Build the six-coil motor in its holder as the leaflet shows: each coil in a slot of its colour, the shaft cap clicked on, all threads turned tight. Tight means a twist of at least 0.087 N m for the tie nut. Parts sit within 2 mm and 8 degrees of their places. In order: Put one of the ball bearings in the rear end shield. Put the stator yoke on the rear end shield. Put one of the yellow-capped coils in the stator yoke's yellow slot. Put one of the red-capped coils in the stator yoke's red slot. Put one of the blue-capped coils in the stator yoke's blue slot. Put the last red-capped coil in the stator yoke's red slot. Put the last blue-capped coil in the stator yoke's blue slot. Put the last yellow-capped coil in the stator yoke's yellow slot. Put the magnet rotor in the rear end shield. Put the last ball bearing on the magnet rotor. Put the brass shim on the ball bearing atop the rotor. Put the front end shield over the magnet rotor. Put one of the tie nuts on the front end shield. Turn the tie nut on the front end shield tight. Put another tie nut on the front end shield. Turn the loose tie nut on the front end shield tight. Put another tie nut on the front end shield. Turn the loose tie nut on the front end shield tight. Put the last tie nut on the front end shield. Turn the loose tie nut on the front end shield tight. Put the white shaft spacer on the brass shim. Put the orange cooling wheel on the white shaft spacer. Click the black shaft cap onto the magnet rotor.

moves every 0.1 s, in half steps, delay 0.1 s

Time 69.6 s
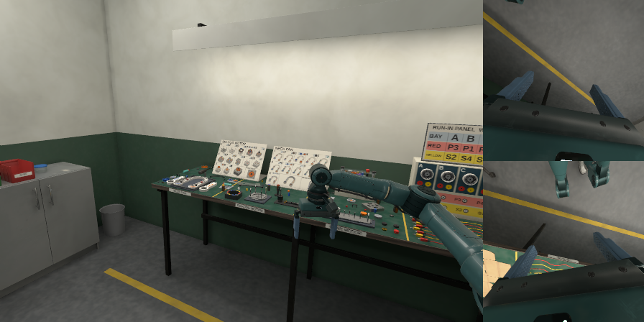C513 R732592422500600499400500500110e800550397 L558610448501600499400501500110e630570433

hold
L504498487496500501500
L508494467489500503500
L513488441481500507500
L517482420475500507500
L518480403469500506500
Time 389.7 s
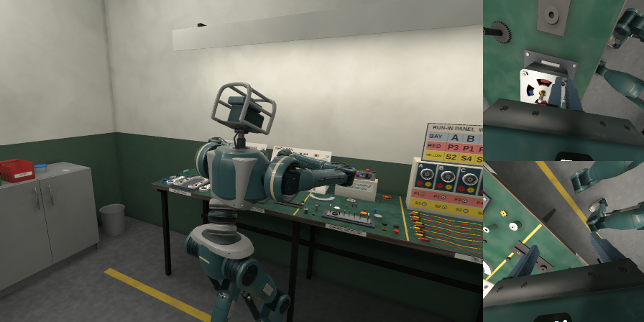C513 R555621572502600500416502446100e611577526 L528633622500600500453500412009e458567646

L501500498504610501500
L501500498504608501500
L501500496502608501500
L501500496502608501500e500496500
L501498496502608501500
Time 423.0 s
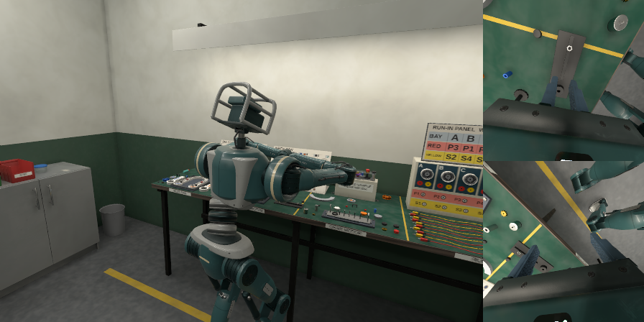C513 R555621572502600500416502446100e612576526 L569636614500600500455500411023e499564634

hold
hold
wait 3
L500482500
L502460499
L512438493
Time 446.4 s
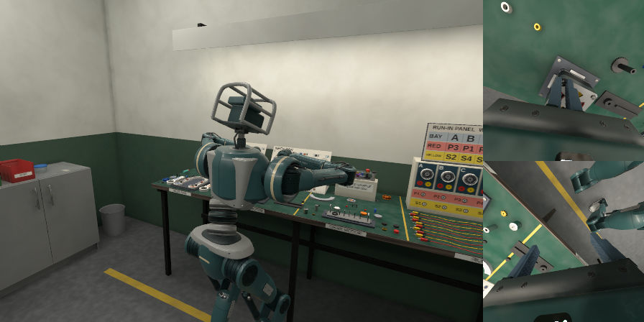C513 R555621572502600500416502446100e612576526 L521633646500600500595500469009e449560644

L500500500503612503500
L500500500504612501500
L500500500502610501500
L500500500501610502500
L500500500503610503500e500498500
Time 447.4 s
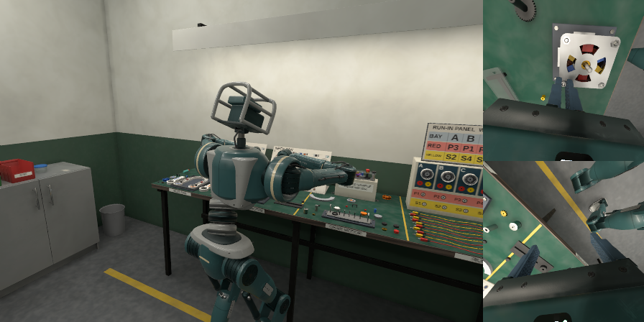C513 R555621572502600500416502446100e612576526 L521633646500600500431500428009e448562645

L500498500503610503500
L500498500503610503500
L500498500502610501500e498498499
L500498500502610501500
L500498500502610501500
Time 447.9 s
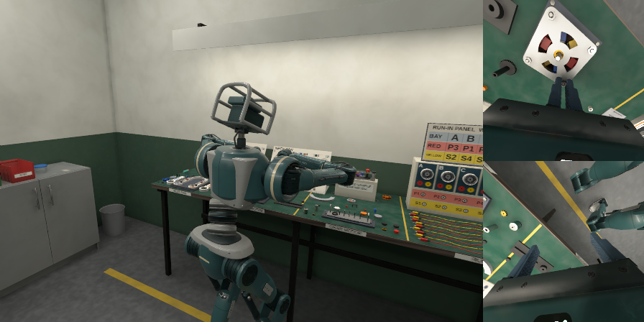C513 R555621572502600500416502446100e612576526 L521633646500600500402500520009e448562645

L500498500503610503500
L500498500503612503500e500496500
L500498500503610503500
L500498500502586501500
L500498500502544501500
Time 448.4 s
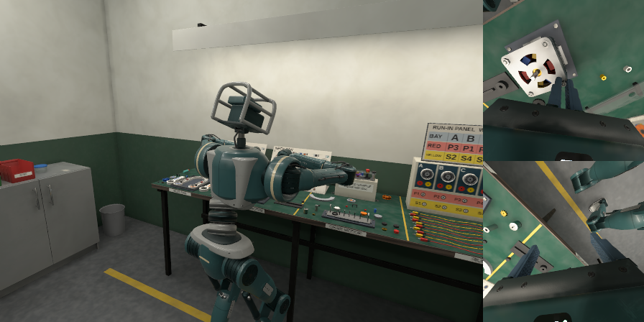C513 R555621572502600500416502446100e612576526 L521633646500600500462500593009e448563645

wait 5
L500496500
hold
hold
L500496500500500500510
L500496500500500500508
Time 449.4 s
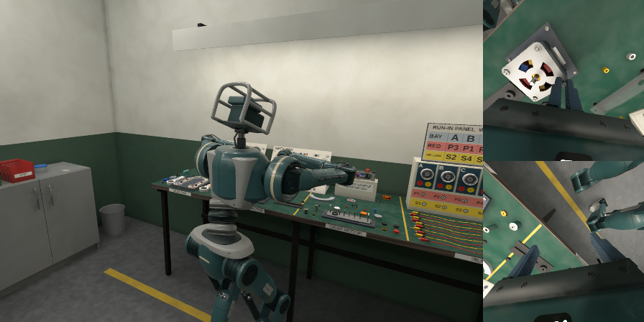C513 R555621572502600500416502446100e612576526 L521633646500600500473500596009e448563645

hold
hold
L500502500500476500500
L500502500500434500500
L500500500498402499500e500496500
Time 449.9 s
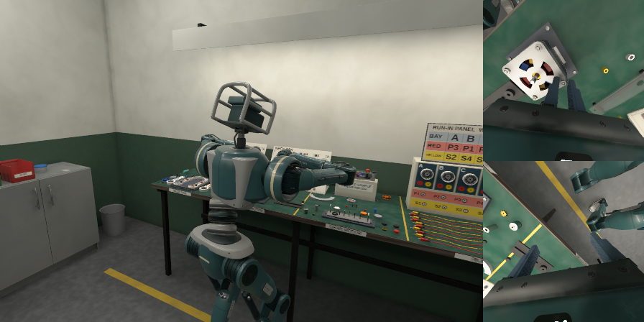C513 R555621572502600500416502446100e612576526 L521633646500600500467500594017e448563645

L500500500497390497500
L500500500497388497500
L498502499498390499500e504492499
L500500500498390499500
L500498500499390498500
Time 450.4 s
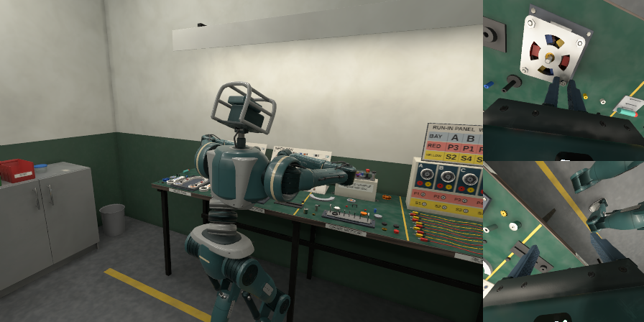C513 R555621572502600500416502446100e612576526 L521633646500600500404500528017e448562645

L500500500499390498500
L500500500499388498500
L500500500497388497500e498496499
L500500500497390497500
L500500500499390498500
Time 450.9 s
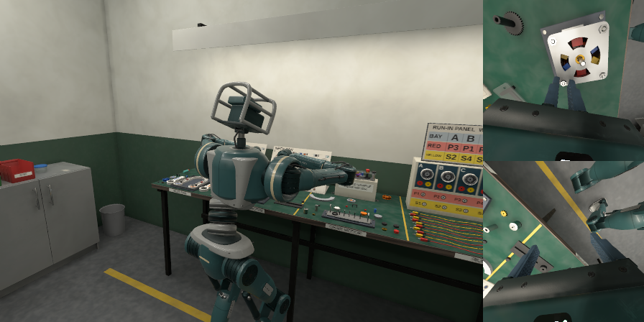C513 R555621572502600500416502446100e612576526 L521633646500600500419500441017e448562645

L500500500499390498500e502494499
L500500500499390498500
L500500500499390498500
L500500500497390497500
L500500500497390497500e504492499
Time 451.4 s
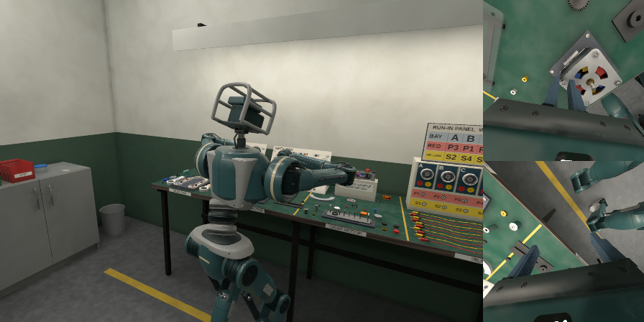C513 R555621572502600500416502446100e612576526 L521633646500600500516500401017e448561645

L500500500496388499500
L500498500498388499500
L500500500498390499500
L500500500499392498500e502492499
L500500500499388498500
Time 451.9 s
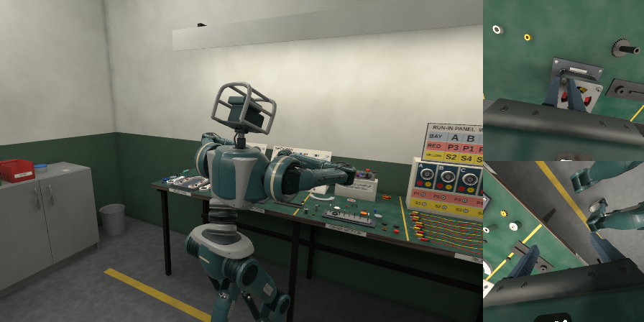C513 R555621572502600500416502446100e612576526 L521633646500600500592500460017e449560645

L500500500499388498500
L500500500499390498500
L500500500497390497500
L500500500496414499500e504494499
L500500500498456499500
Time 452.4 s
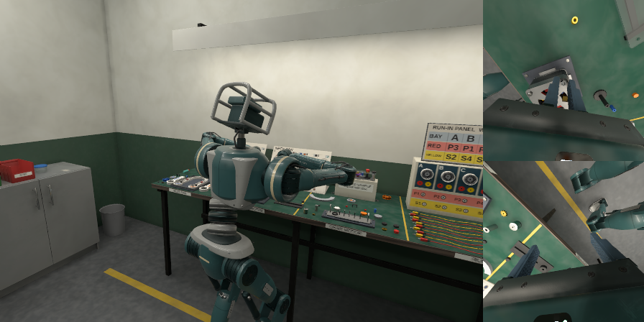C513 R555621572502600500416502446100e612576526 L521633646500600501588500548017e448559644

hold
hold
hold
L500500500500500500483
hold
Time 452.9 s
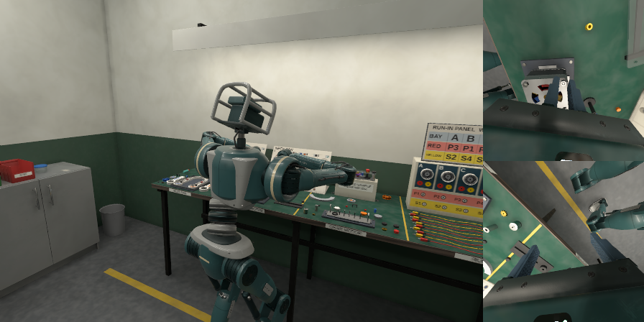C513 R555621572502600500416502446100e612576526 L521633646500600500570500572017e449558644

hold
hold
L500500500502524501500
L500500500501568502500
L500500500501600502500
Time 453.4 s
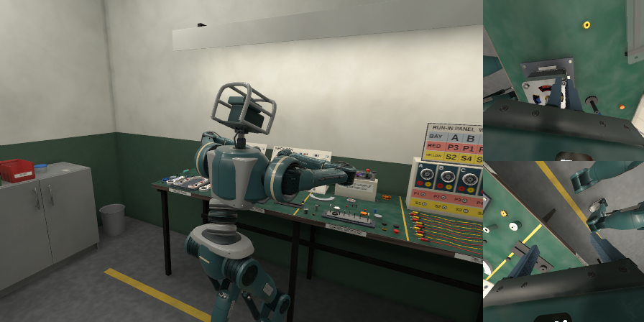C513 R555621572502600500416502446100e612576526 L521633646500600500578500562009e449558644

L500500500501608502500
L500500500504610501500e500500500
L500500500504610501500
L500500500501610502500
L500500500501610502500
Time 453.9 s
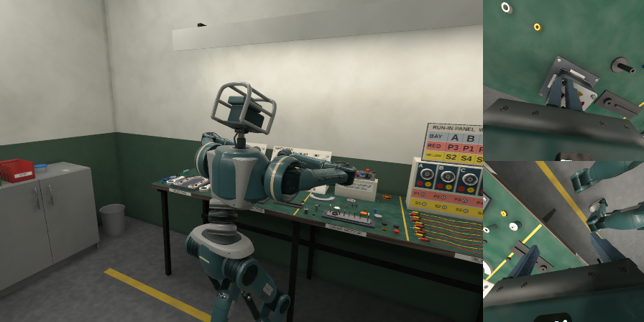C513 R555621572502600500416502446100e612576526 L521633646500600500598500478009e449559644

L500500500501612502500e500500500
L500500500504612501500
L500500500504612501500
L500500500501610502500
L500500500503610503500e502502501
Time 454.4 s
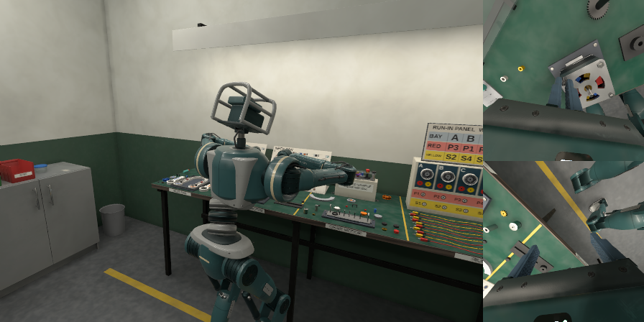C513 R555621572502600500416502446100e612576526 L521633646500600500524500403009e448561645

L500500500503610503500
L500500500503610503500
L500500500502612501500e498500499
L500500500502612501500
L500500500503610503500
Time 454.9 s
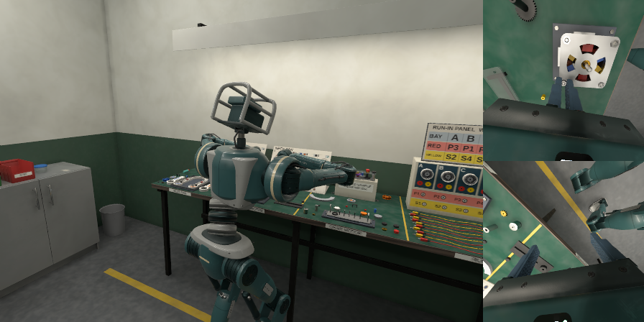C513 R555621572502600500416502446100e612576526 L521633646500600500431500428009e448561645

L500500500503610503500
L500500500503612503500
L500500500502610501500e498498499
L500500500502610501500
L500500500501610502500
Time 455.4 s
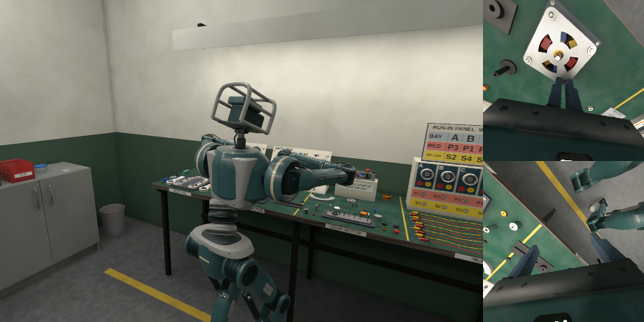C513 R555621572502600500416502446100e612576526 L521633646500600500402500520009e448562645

L500500500503610503500
L500500500503610503500
L500500500501612502500e500498500
L500500500501588502500
L500500500502544501500
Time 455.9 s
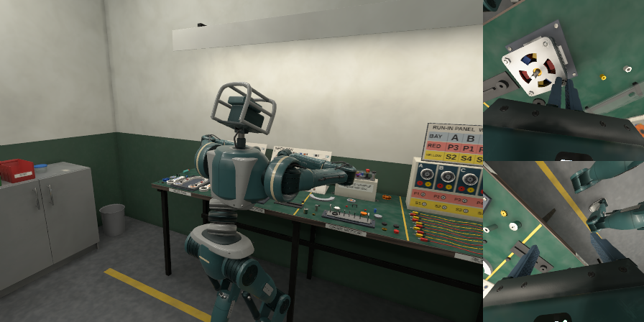C513 R555621572502600500416502446100e612576526 L521633646500600500463500593009e448563645

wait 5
L500502500
hold
hold
L500502500500500500510
L500502500500500500508
hold
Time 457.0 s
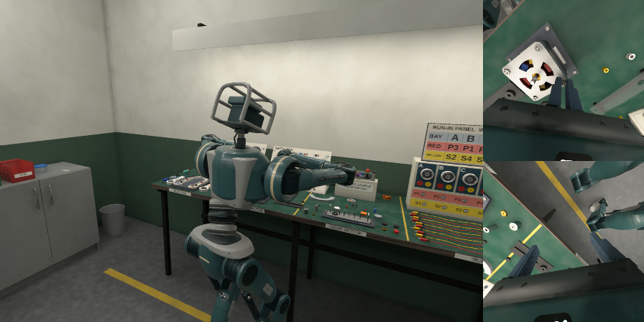C513 R555621572502600500416502446100e612576526 L521633646500600500473500596009e448563645

hold
L500498500500476500500
L500498500500434500500
L500500500499402498500
L500500500499392498500e498496499
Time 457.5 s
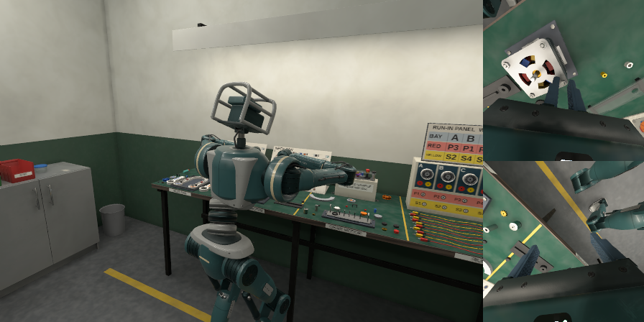C513 R555621572502600500416502446100e612576526 L521633646500600500453500588017e448563645

L500500500497388497500
L500500500497388497500e504492499
L500502500496390499500
L500500500498390499500
L500500500499390498500
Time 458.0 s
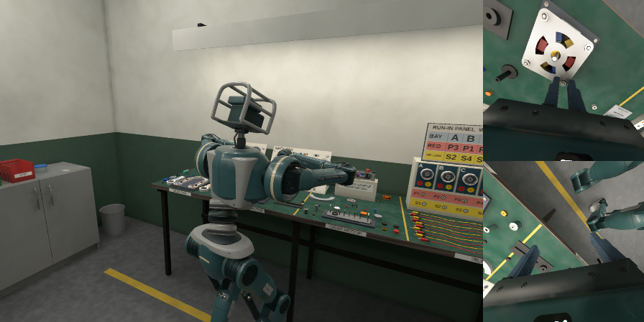C513 R555621572502600500416502446100e612576526 L521633646500600500400500508017e448562645

L500500500499390498500e498496499
L500500500497390497500
L500498500499390498500
L499500502499388498500e502492499
L500500500497388497500
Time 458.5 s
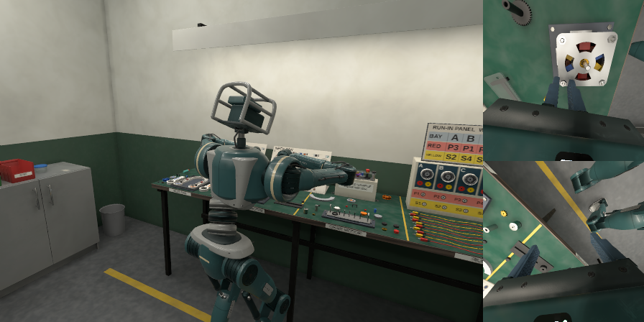C513 R555621572502600500416502446100e612576526 L521633646500600500440500420017e448562645

L500500500497390497500
L500500500498390499500
L500500500498390499500
L500500500499390498500e502490499
L500500500499390498500
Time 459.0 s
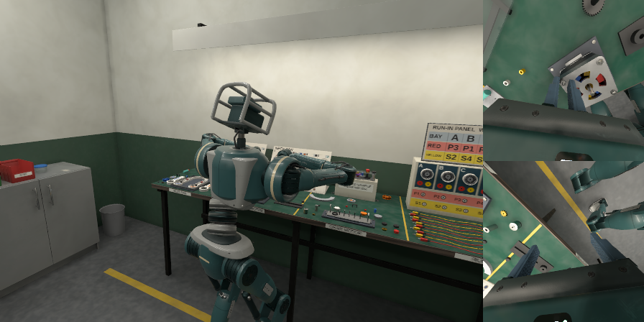C513 R555621572502600500416502446100e612576526 L521633646500600500536500407017e448561645

L500500500499390498500
L500500500497390497500
L500500500497390497500
L500500500498390499500e504490499
L500500500498390499500
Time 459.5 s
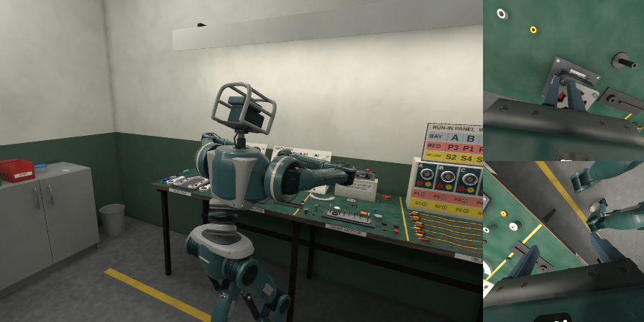C513 R555621572502600500416502446100e612576526 L521633646500600500595500470017e448560644

L500500500499390498500
L500500500497390497500
L500500500499412498500
L500500500500456500500
L500500500500488500500
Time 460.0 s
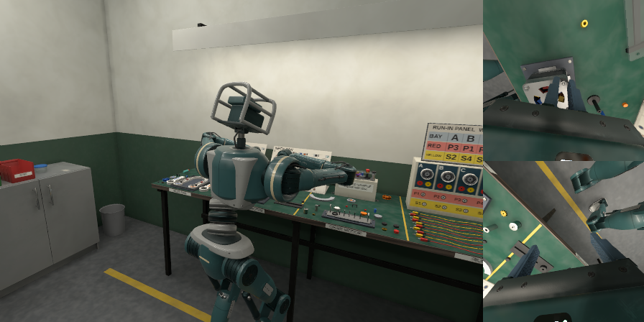C513 R555621572502600500416502446100e612576526 L521633646500600500573500568017e449559644

hold
hold
L500500500500500500483
hold
hold
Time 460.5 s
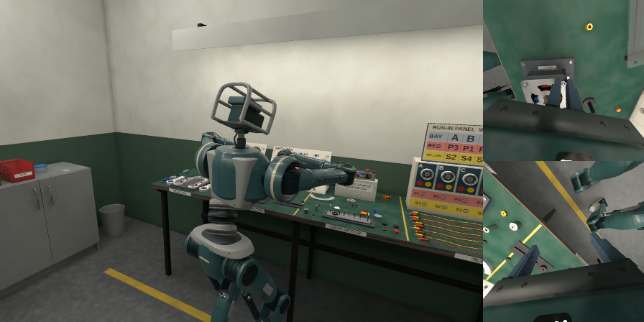C513 R555621572502600500416502446100e612576526 L521633646500600500569500572010e449559644

hold
L500500500500508500500
L500500500500546500500e498498499
L500500500501586502500
L500500500503606503500
L500500500503610503500e500500500
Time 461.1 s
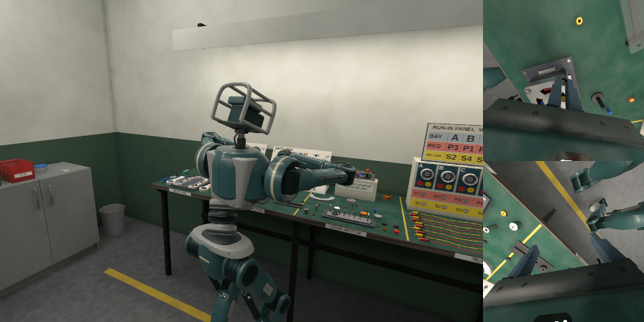C513 R555621572502600500416502446100e612576526 L521633646500600500583500555009e449559644

L500500500501610502500
L500500500501610502500
L500500500502610501500
L500500500504610501500e500500500
L500500500504612501500
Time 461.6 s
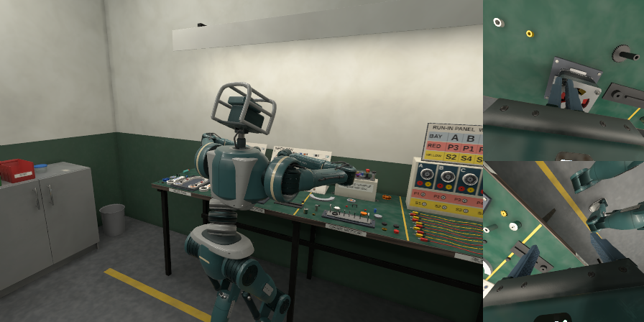C513 R555621572502600500416502446100e612576526 L521633646500600500587500451009e448560645

L500500500503612503500
L500500500503610503500
L500500500503610503500
L500500500501612502500e500498500
L500500500501612502500
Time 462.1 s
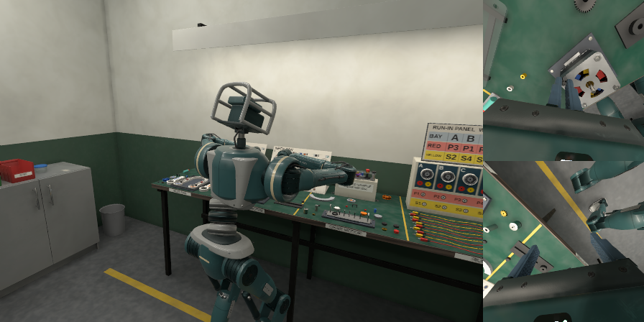C513 R555621572502600500416502446100e612576526 L521633646500600500505500400009e448562645

L500500500503610503500
L500500500504610501500
L500500500504612501500e498500499
L500500500501610502500
L500500500503610503500
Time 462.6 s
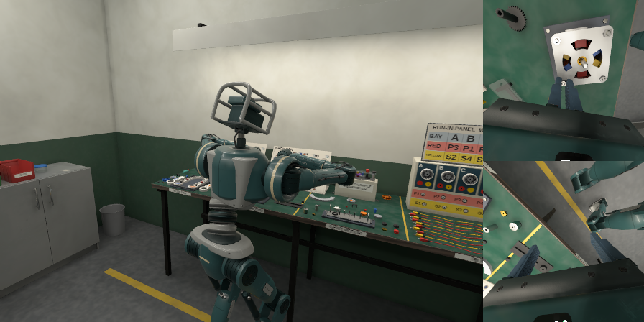C513 R555621572502600500416502446100e612576526 L521633646500600500418500443009e448562645

L500498500503610503500
L500498500501610502500e500498500
L500498500501610502500
L500498500501610502500
L500498500504610501500
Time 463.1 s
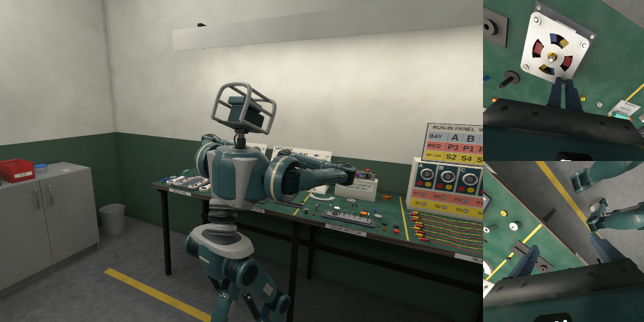C513 R555621572502600500416502446100e612576526 L521633646500600500408500539009e448562645

L500498500504610501500e500500500
L500498500503604503500
L500498500501566502500
L500498500502526501500
hold
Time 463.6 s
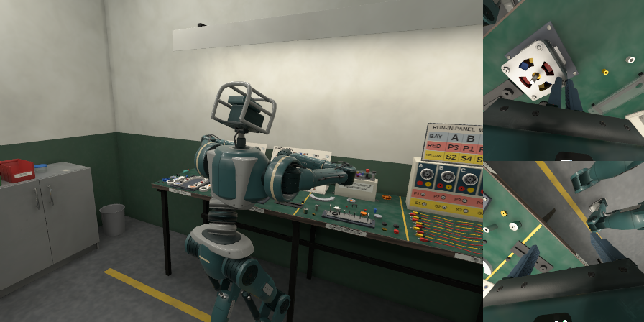C513 R555621572502600500416502446100e612576526 L521633646500600500471500596009e448563645

L500498500500500500500
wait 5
L500496500
hold
hold
L500496500500500500510
L500496500500500500508
hold
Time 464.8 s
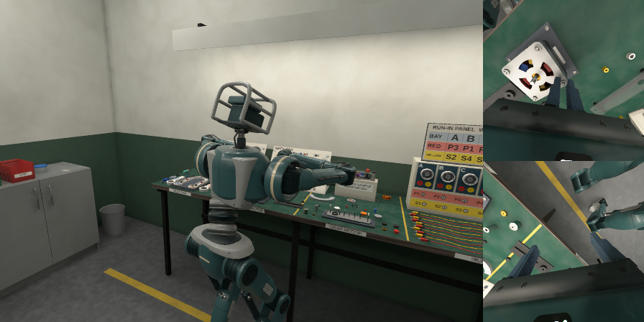C513 R555621572502600500416502446100e612576526 L521633646500600500473500596017e448563645

hold
L500502500500480500500
L500502500498442499500
L500500500498414499500e504492499
L500500500498406499500
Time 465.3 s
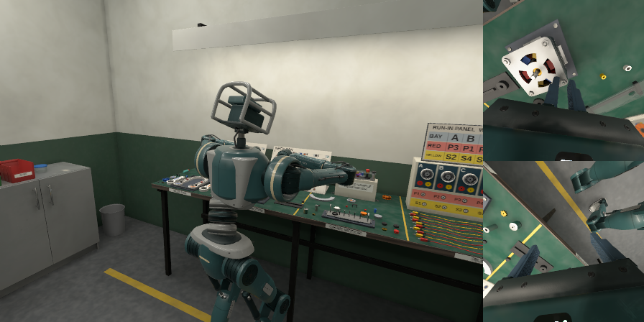C513 R555621572502600500416502446100e612576526 L521633646500600500448500586017e448563645

L500500500499404498500
L498500499499404498500
L498500499499404498500
L500500500497404497500e498496499
L500502500497404497500
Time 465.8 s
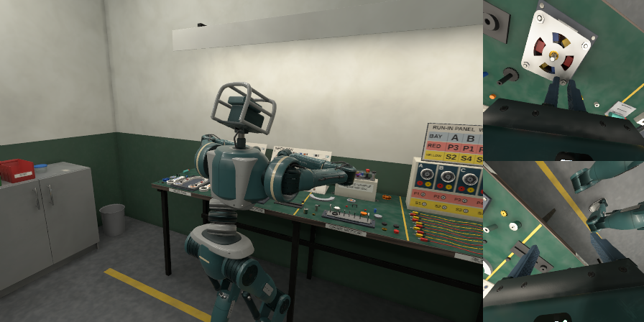C513 R555621572502600500416502446100e612576526 L521633646500600500401500515017e448563645

L500500500498404499500
L500500500498404499500
L500500500499404498500e502492499
L500500500499426498500
L500498500500462500500
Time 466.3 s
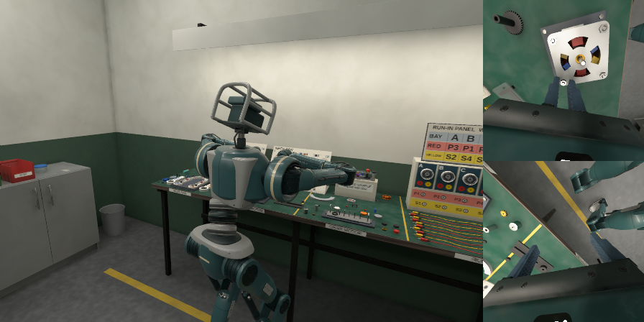C513 R555621572502600500416502446100e612576526 L521633646500600500424500435017e448562645

L500500500500490500500
hold
hold
L500500500500502500483
hold
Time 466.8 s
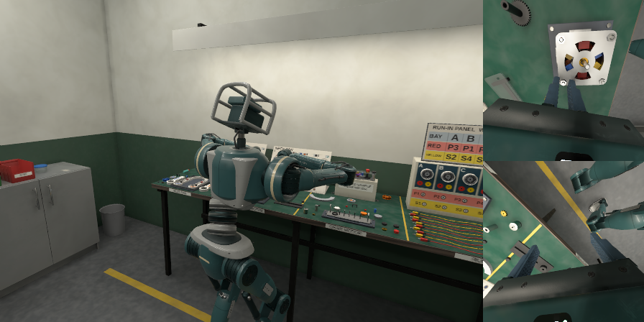C513 R555621572502600500416502446100e612576526 L521633646500600500430500428016e448561645

hold
hold
L500500500500506500500
L500500500500542500500
L500500500501580502500
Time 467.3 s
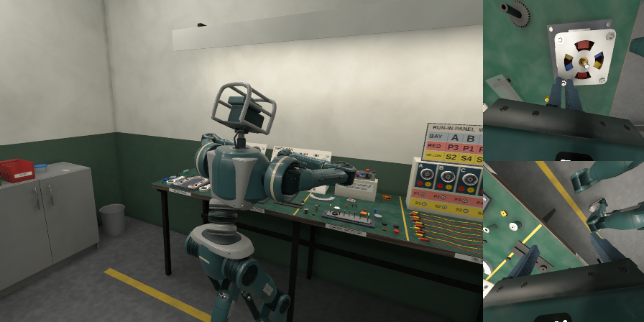C513 R555621572502600500416502446100e612576526 L521633646500600500427500432009e448561645

L500500500503600503500
L500500500503604503500
L500500500501604502500e500498500
L500500500501606502500
L500500500501604502500
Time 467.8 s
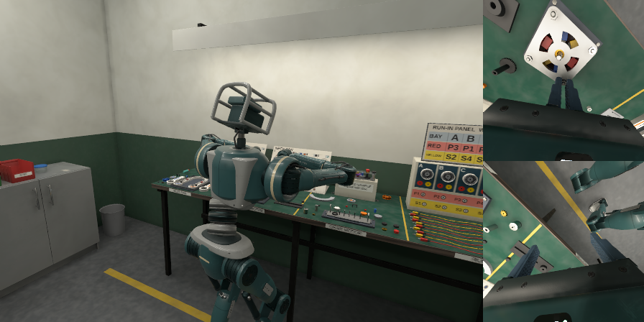C513 R555621572502600500416502446100e612576526 L521633646500600500400500507009e448562645

L500500500501598502500
L500500500502564501500
L500500500502528501500
hold
L500500500500502500500
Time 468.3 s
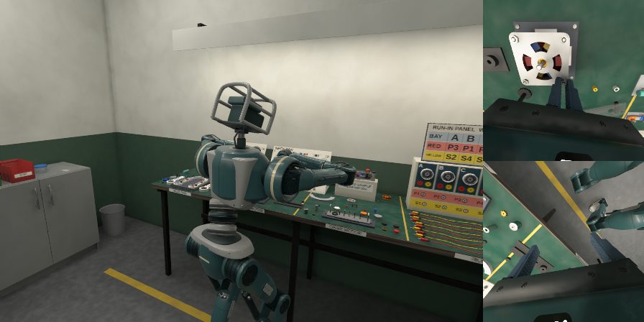C513 R555621572502600500416502446100e612576526 L521633646500600500425500566009e448563645

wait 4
L500502500
hold
hold
L500502500500524500500
L500502500500550500500e498496499
L500502500501562502500
L500502500501558502500
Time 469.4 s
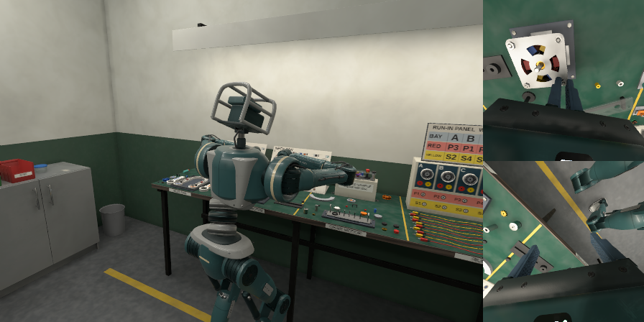C513 R555621572502600500416502446100e612576526 L521633646500600500437500578010e448563645

L498502499500536500500
L498502499500514500500
hold
hold
L500502500500500500510
